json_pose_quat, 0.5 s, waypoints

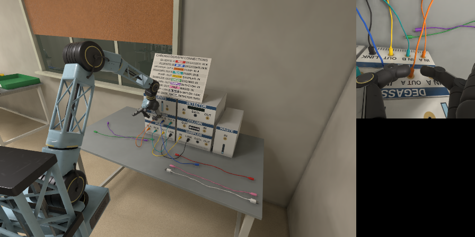R 772 -133 188, 23 10 -97, 15 98 13, 18, tips 0 -22 157, 30 124 157, 0 19 160, -30 122 160. Base. Camera -340 -492 774, 88 13 -45, 16 -99 4
{"arm": {"position": [0.772, -0.133, 0.188], "rotation": [0.110, 0.080, 0.989, 0.058], "gripper": 0.018, "thumb": [0.000, -0.022, 0.157], "index": [0.030, 0.124, 0.157], "middle": [0.000, 0.019, 0.160], "ring": [-0.030, 0.122, 0.160]}, "base": [0.000, 0.000, 0.000]}

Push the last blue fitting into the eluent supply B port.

{"arm": {"position": [0.664, -0.170, 0.222], "rotation": [0.132, 0.223, 0.965, 0.031], "thumb": [0.000, -0.023, 0.158], "index": [0.030, 0.126, 0.156], "middle": [0.000, 0.020, 0.160], "ring": [-0.030, 0.125, 0.157]}}
